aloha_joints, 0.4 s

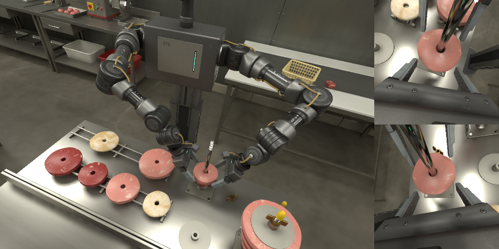R joints 88 -10 -114 74 -31 9 -95, 489 208 112, -5 57 -82, 100 8 0, 92. L joints 82 62 -102 103 -47 17 -133, 483 304 110, 5 -57 -82, -100 -8 0, 92. Torso joints 856. Base. Camera 1033 274 841, -73 -16 -66, -29 95 9
[1.432, 1.076, -1.787, 1.800, -0.819, 0.288, -2.325, 0.84, 1.535, -0.179, -1.993, 1.292, -0.548, 0.155, -1.652, 0.84, 0.856, 0.000, 0.000, 0.000]

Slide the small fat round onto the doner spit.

[1.443, 1.088, -1.786, 1.798, -0.832, 0.302, -2.333, 0.84, 1.544, -0.161, -1.989, 1.316, -0.550, 0.153, -1.651, 0.84, 0.856, 0.000, 0.000, 0.000]
